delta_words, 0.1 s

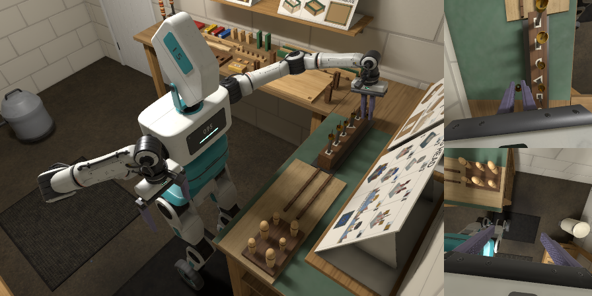R -243 836 583, 0 100 0, -65 0 -76, 128. L 522 992 1118, 11 99 -11, -78 15 60, 17. Base. Camera 1182, -7 71 70, 99 10 0

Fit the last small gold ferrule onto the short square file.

R right 0 L right 8 down 2 away 57 tipaway 4 cw 10 tipleft 2 close 17 B500500500
